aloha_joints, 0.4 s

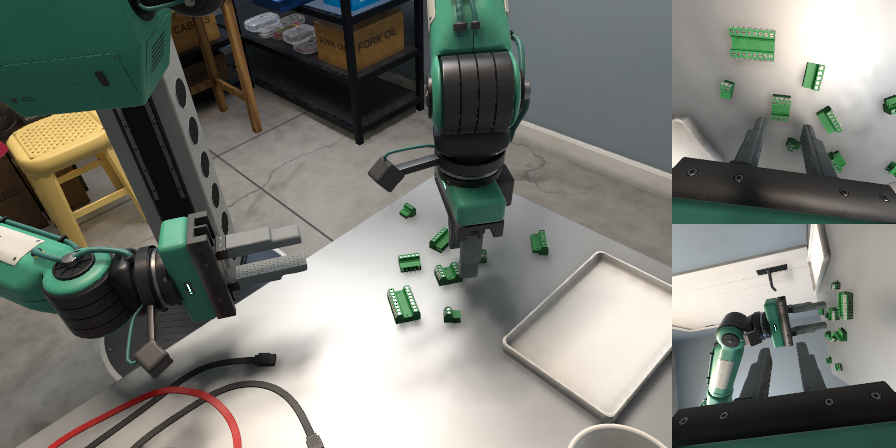R joints 63 -17 -74 51 -36 37 2, 550 419 113, -19 98 1, -1 1 -100, 29. L joints -28 117 -3 95 115 -58 99, 491 607 32, -1 0 -100, -100 -9 1, 40. Torso joints 576. Camera 939 514 473, -76 -9 -64, -2 99 -12
[-0.484, 2.039, -0.048, 1.656, 2.007, -1.014, 1.722, 0.36, 1.097, -0.302, -1.284, 0.885, -0.628, 0.648, 0.027, 0.26, 0.576]

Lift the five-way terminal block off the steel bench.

[-0.016, 1.976, -0.429, 1.790, 1.914, -1.084, 1.117, 0.36, 1.096, -0.302, -1.283, 0.884, -0.628, 0.650, 0.025, 0.26, 0.576]
